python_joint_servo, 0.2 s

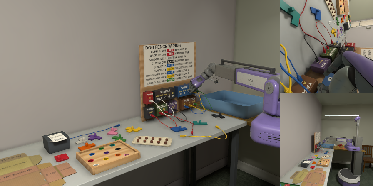R joints 39 90 236 44 -76 -137, 742 -393 187, 60 -26 -76, 23 96 -14, 4, tips 17 32 122, 15 68 123, 7 34 79, -8 30 71, -18 31 63. Torso joints 686. Base. Camera -171 1315 626, 63 -75 -22, -77 -64 -3
arm.servo_j([0.679, 1.570, 0.236, 0.774, -1.321, -2.399])
arm.gripper.move(0.004)
arm.move_thumb(0.017, 0.032, 0.122)
arm.move_index(0.015, 0.068, 0.123)
arm.move_middle(0.007, 0.034, 0.079)
arm.move_ring(-0.008, 0.030, 0.071)
arm.move_little(-0.018, 0.031, 0.063)
torso.move(0.686)
base.move(0.000, 0.000, 0.000)

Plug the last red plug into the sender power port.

arm.servo_j([0.639, 1.584, 0.207, 0.684, -1.327, -2.182])
arm.gripper.move(0.006)
arm.move_thumb(0.015, 0.029, 0.122)
arm.move_index(0.015, 0.066, 0.123)
arm.move_middle(0.007, 0.034, 0.083)
arm.move_ring(-0.009, 0.031, 0.075)
arm.move_little(-0.018, 0.032, 0.069)
